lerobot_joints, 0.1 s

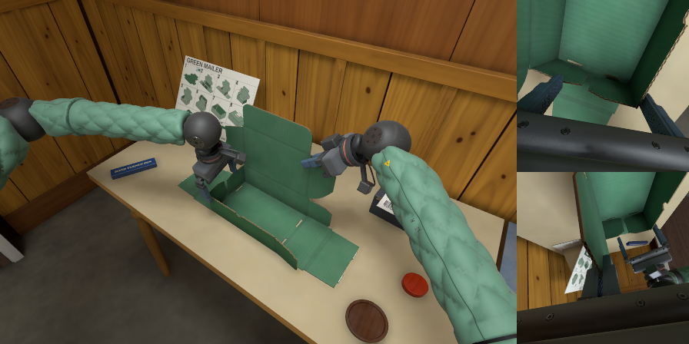R joints 96 44 -85 89 -50 63 -50, 870 -106 204, 2 77 -64, -100 3 0, 3. L joints 98 40 -91 108 88 -89 -18, 769 110 86, 15 0 -99, -99 -6 -15, 110. Torso joints 459. Base. Camera 361 -347 697, 57 45 -69, 60 -80 -2
{"right_j1.pos": 96.2, "right_j2.pos": 43.8, "right_j3.pos": -85.4, "right_j4.pos": 88.7, "right_j5.pos": -49.9, "right_j6.pos": 62.8, "right_j7.pos": -49.6, "right_grip.pos": 2, "left_j1.pos": 97.7, "left_j2.pos": 39.6, "left_j3.pos": -90.9, "left_j4.pos": 107.6, "left_j5.pos": 88.0, "left_j6.pos": -88.6, "left_j7.pos": -18.4, "left_grip.pos": 100, "t1.pos": 459.1, "forward.pos": 0.0, "left.pos": 0.0, "turn_left.pos": 0.0}

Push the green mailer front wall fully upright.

{"right_j1.pos": 96.0, "right_j2.pos": 43.8, "right_j3.pos": -85.6, "right_j4.pos": 88.8, "right_j5.pos": -50.1, "right_j6.pos": 62.7, "right_j7.pos": -49.7, "right_grip.pos": 0, "left_j1.pos": 97.2, "left_j2.pos": 39.3, "left_j3.pos": -91.0, "left_j4.pos": 106.9, "left_j5.pos": 87.4, "left_j6.pos": -88.2, "left_j7.pos": -18.7, "left_grip.pos": 100, "t1.pos": 458.6, "forward.pos": 0.0, "left.pos": 0.0, "turn_left.pos": 0.0}
